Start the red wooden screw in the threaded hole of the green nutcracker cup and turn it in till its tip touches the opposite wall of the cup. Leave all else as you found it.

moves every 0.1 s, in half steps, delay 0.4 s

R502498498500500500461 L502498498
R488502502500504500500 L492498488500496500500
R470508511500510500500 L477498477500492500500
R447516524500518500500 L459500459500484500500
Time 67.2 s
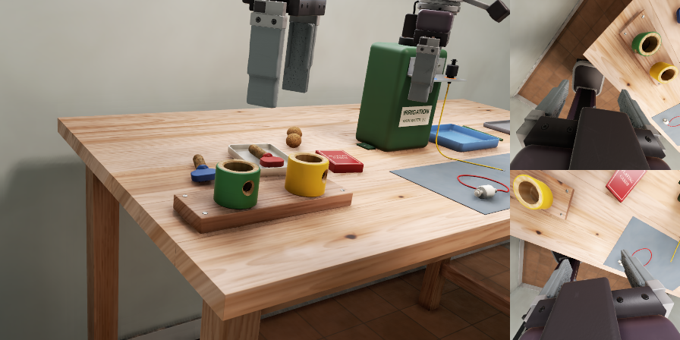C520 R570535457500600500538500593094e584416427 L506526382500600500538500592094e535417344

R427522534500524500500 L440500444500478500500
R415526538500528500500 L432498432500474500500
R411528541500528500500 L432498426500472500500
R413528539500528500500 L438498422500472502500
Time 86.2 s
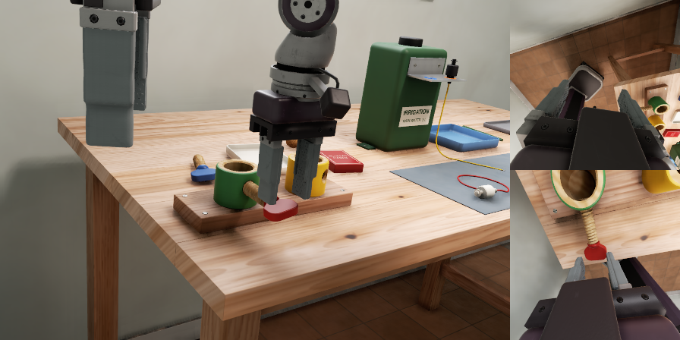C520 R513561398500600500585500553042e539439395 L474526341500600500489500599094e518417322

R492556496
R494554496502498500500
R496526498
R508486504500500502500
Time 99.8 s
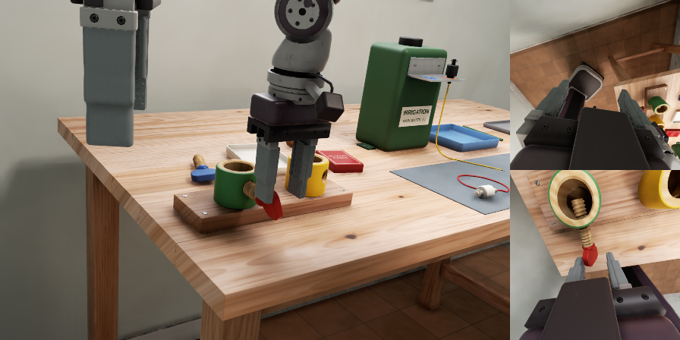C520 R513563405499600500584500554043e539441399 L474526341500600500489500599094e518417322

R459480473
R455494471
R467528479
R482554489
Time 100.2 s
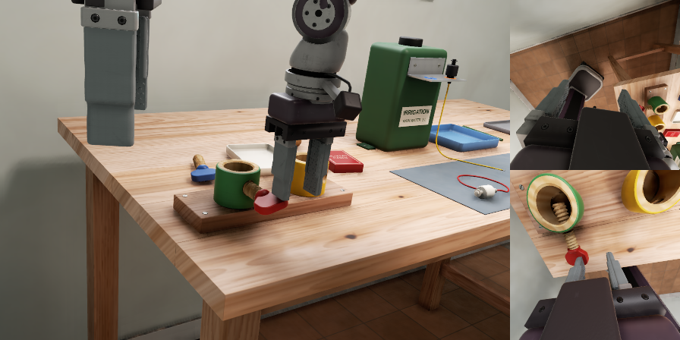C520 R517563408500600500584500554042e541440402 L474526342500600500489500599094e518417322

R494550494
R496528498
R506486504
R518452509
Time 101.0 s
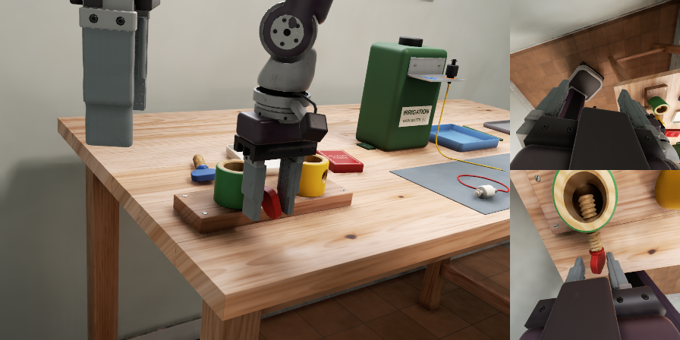C520 R509568403500600500584500553042e536447398 L474526341500600500489500599094e518417322

R506506504
R480486487
R461480473
R455494471
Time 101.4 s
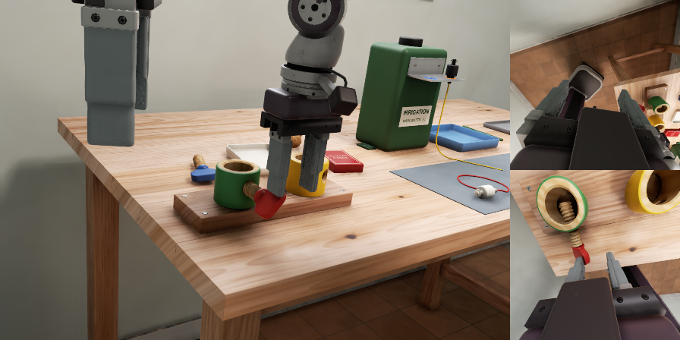C520 R517563408499600500584500554043e541439402 L474525341500600500489500599094e518417322

R467526477
R480552489
R494550496
R498528498
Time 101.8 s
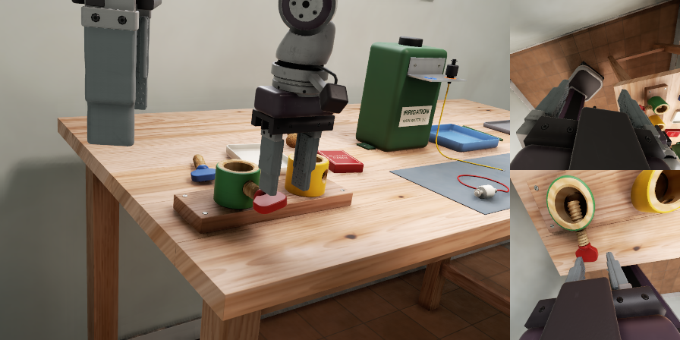C520 R513562405500600500585500553042e540439400 L474526342500600500489500599094e518417323

R508488504
R518452509
R533448519
R545466527
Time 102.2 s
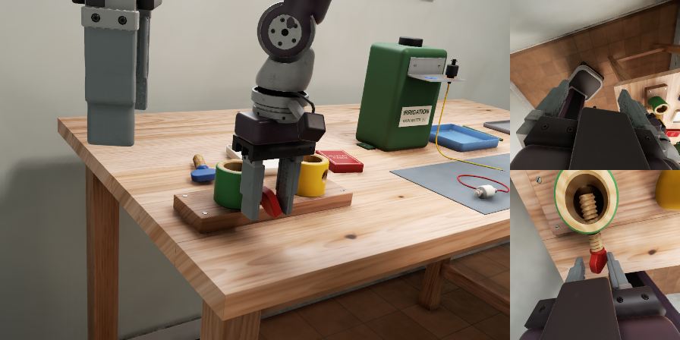C520 R509570403501600500584499554042e536448398 L474526342500600500489500599094e518417322

R545496529
R535514521
R506504504
R480486487
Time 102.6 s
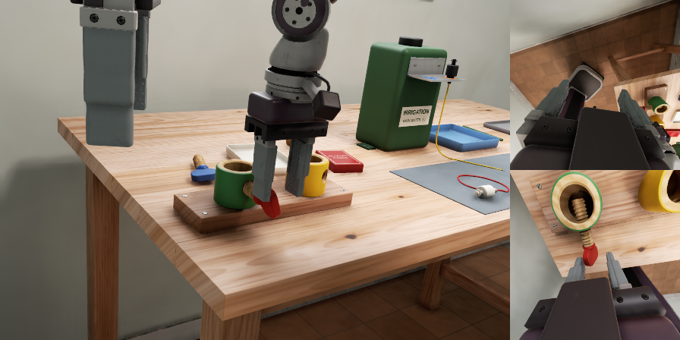C520 R513563406499600500584500554043e539441400 L474526341500600500489500599094e518417322

R459482475 L502498498
R457494469
R467526477
R480552489
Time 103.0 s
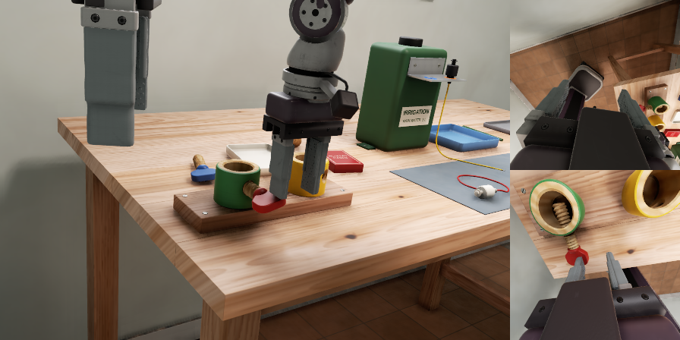C520 R517563409500600500585500553042e541440403 L474526342500600500489500599094e518417322

R492552496
R498528498
R508486504
R518452511
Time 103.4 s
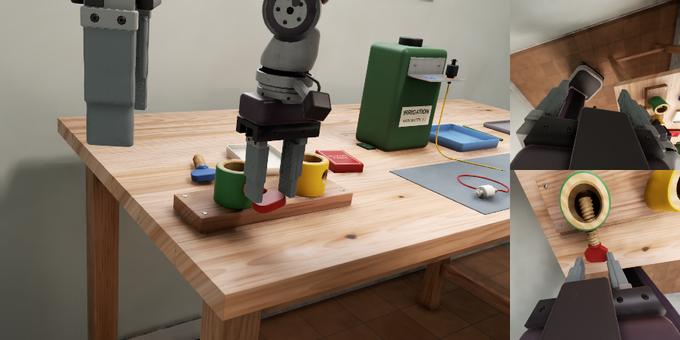C520 R509565404501600501585499553043e538442399 L474526341500600500489500599094e518417322

R533448519
R545466527
R545494527
R535514521
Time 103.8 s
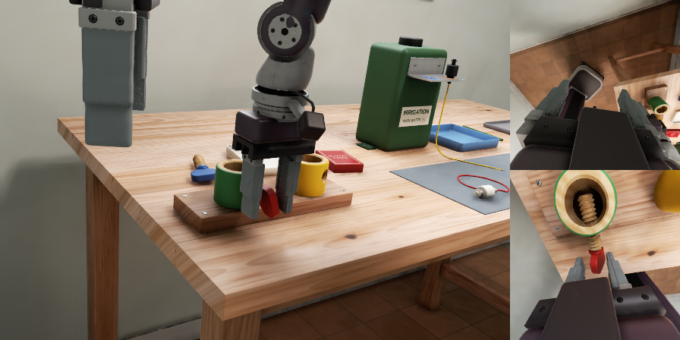C520 R509568404500600500584500554042e536447399 L474526341500600500489500599094e518417322

R508506504
R480486487
R459480475
R457488471
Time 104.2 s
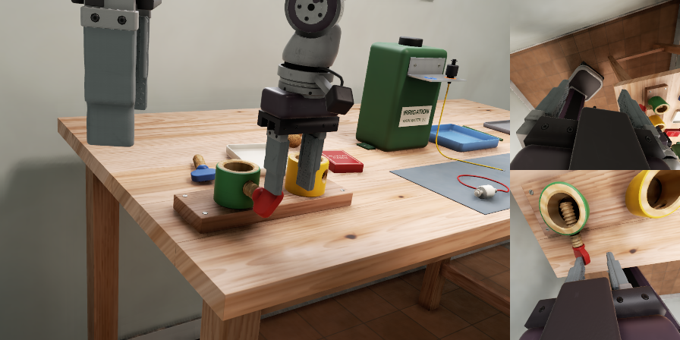C520 R517563409499600500584501554043e541440402 L474526341500600500489500599094e518417322

R471496481
R490498492
hold
hold
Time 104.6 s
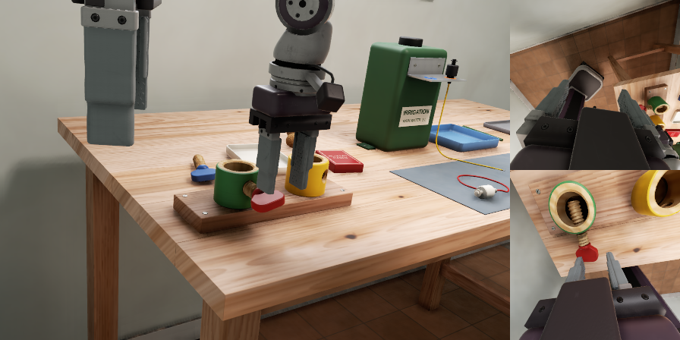C520 R512561406500600500585500553042e540440401 L474526341500600500489500599094e518417323

hold
hold
R498530496
R494556494
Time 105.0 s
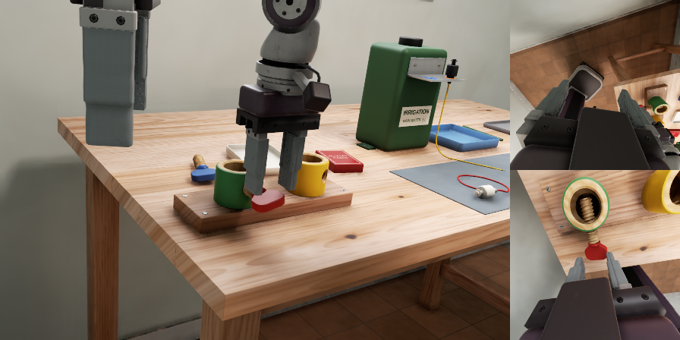C520 R509561405500600500584500554042e539441399 L474526341500600500489500599094e518417322

R494552496
R496528498
R506486504
R518452509
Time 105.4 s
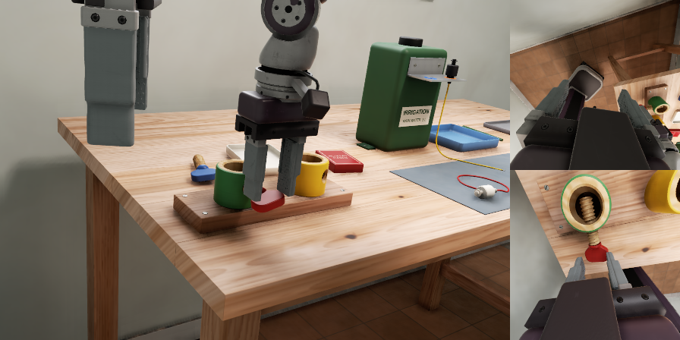C520 R509565404500600500585499553044e538442399 L474525341500600500489500599094e518417322

R533446519
R545466527
R545494529
R535514521
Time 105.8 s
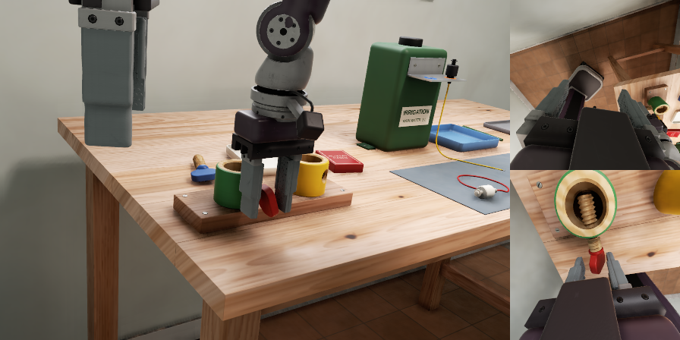C520 R509568405500600500584500554042e536448399 L473526341500600500489500599094e518417322

R508506504
R480486487
R459480473
R457494469
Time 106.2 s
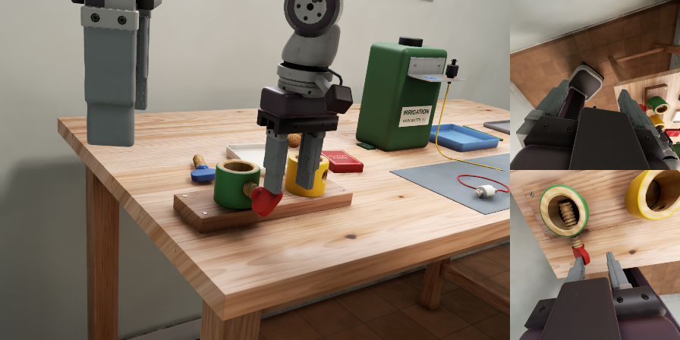C520 R516563410499600500584501554043e541440403 L474526341500600500489500599094e518417322

R467528477
R480552489
R492550496
R496528500498498502500
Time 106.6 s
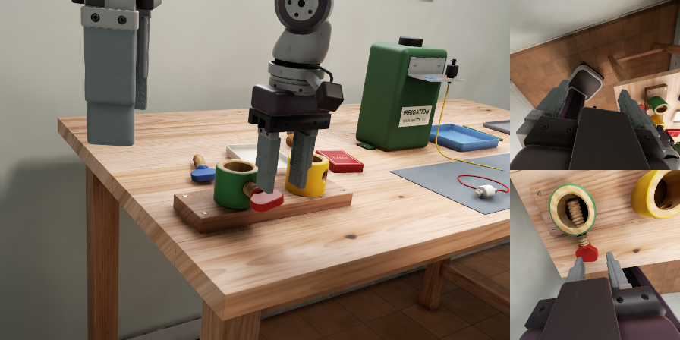C520 R512561407500600500585500553042e540440401 L474526341500600500489500599094e518417323

R508486504
R518452511
R535448519
R545466527
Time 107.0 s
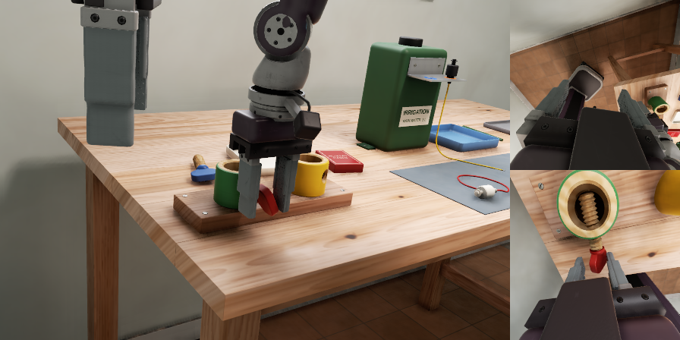C520 R508570405501600500584499554042e536448399 L474526341500600500489500599094e518417322

R545494527
R535514521
R508506504
R480486487
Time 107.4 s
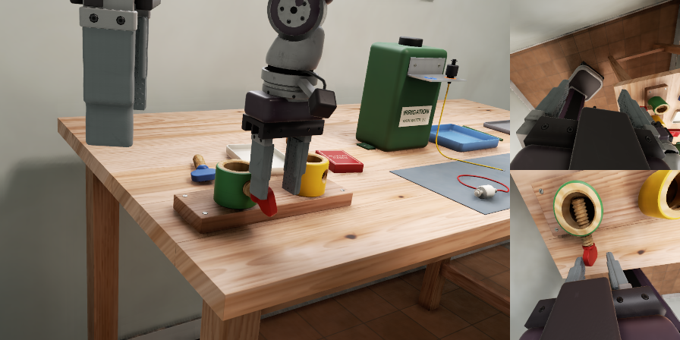C520 R512563407499600500584501554043e539442401 L474526341500600500489500599094e518417322

R459480475
R455494471
R467526477
R482554487
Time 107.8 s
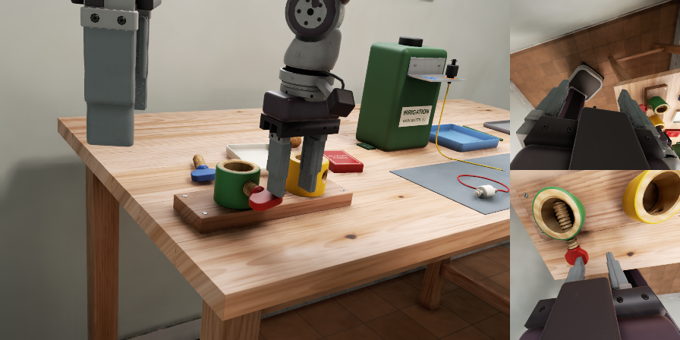C520 R516563410500600499584501554042e541441404 L474526342500600500489500599094e518417322

R492550496
R496528500
R508486504
R520452509
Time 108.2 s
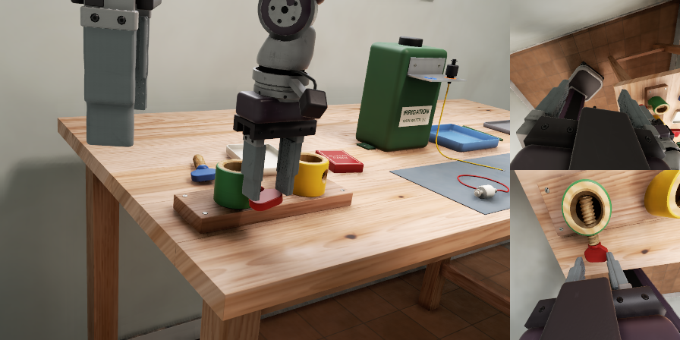C520 R508565405501600500584499554043e538443400 L474526341500600500489500599094e518417322

R533446519
R545466527
R545496529
R535514523
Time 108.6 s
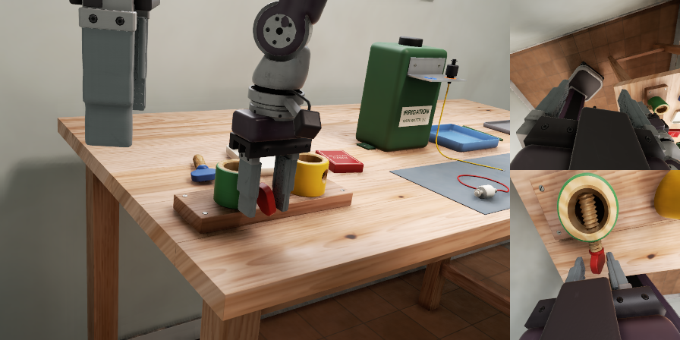C520 R508568406500600500584500554042e536448400 L474526341500600500489500599094e518417322

R508506504
R480486487
R459480473
R457492471
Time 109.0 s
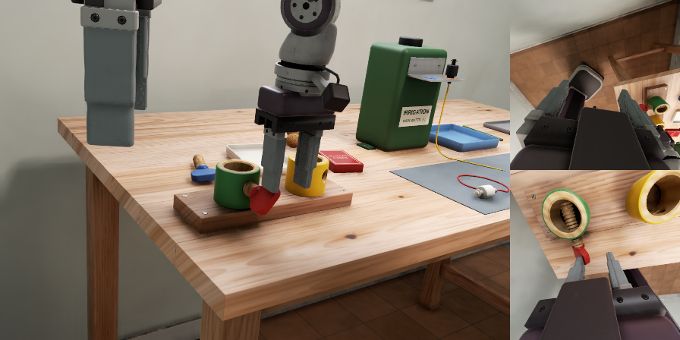C520 R516563411499600499584501554043e541440404 L474526341500600500489500599094e518417322

R471512481
R488528492
R498526498
R500518498
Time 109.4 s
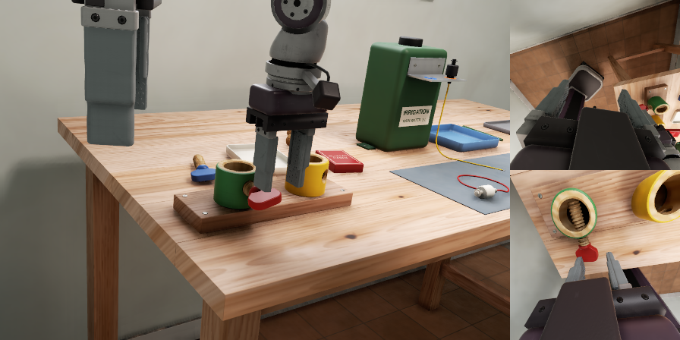C520 R511562408500600500584500554042e540440402 L474526342500600500489500599094e518417323

R500510498
hold
hold
hold
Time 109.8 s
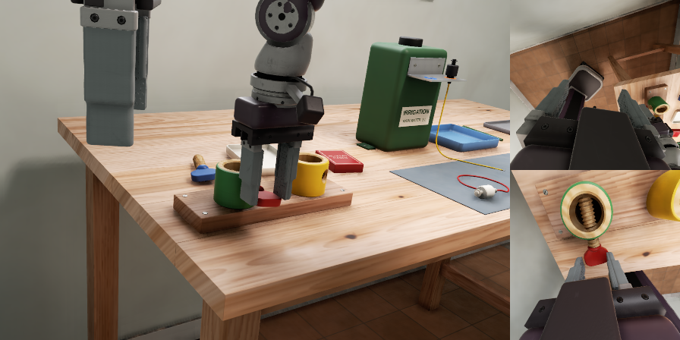C520 R508566406501600500584500554043e537445400 L474525341500600500489500599094e518417322

hold
R502492498
R500472500
R500446502
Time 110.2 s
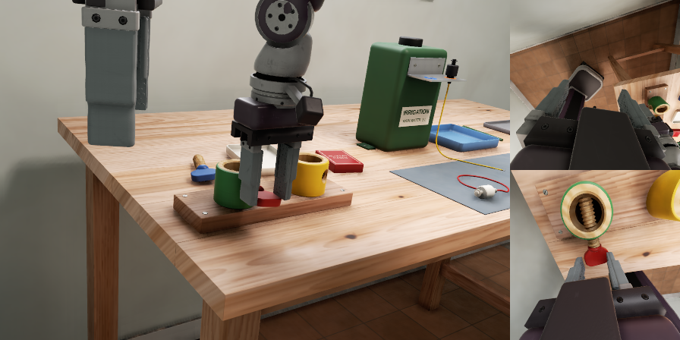C520 R508566406501600501584499554043e537445400 L474526341500600500489500599094e517417323

R502428506
R504422512
R503426520
R501438522
R499454518
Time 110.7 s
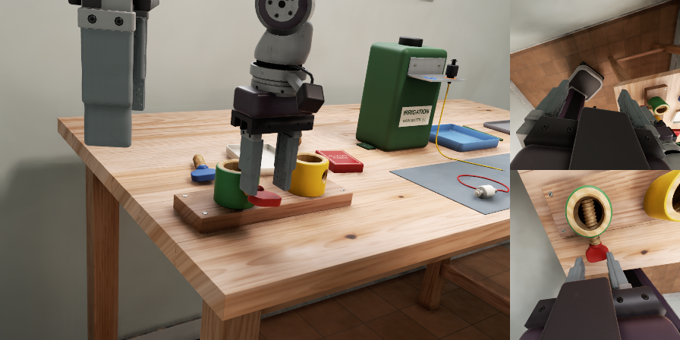C520 R507560406500600500584500554042e539440400 L473526341500600500489500599094e518417322

R500476510
hold
hold
hold
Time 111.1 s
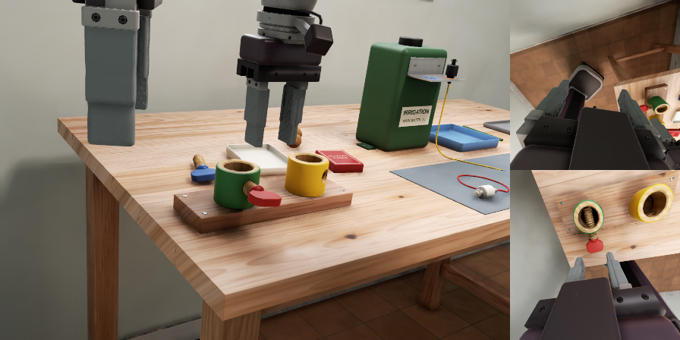C520 R508546410499600500584501554042e545429401 L474525341500600500489500599094e518417322

hold
hold
hold
hold
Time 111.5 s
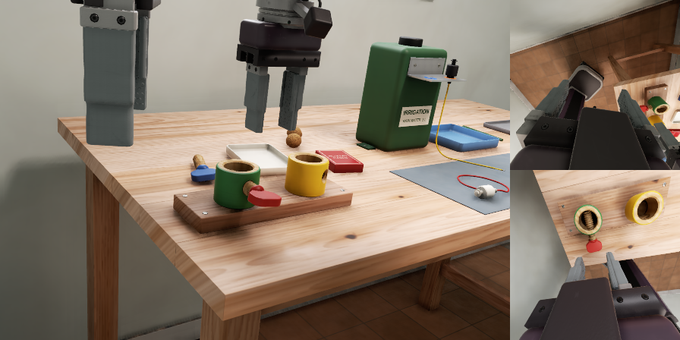C520 R507543411500600500584500554042e546428402 L474526341500600500489500599094e518417322

hold
hold
hold
hold
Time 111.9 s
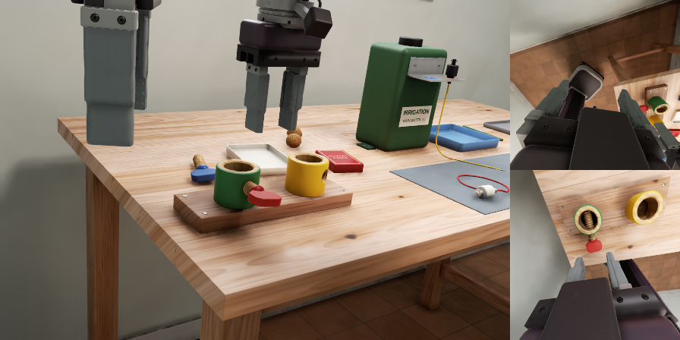C520 R507543411500600500584500554042e546428402 L474526341500600500489500599094e518417322

hold
hold
hold
hold
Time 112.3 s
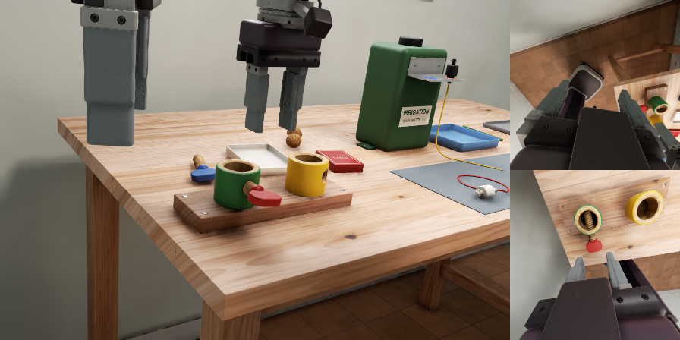C520 R507543411500600500584500554042e546428402 L474526341500600500489500599094e518417322

done
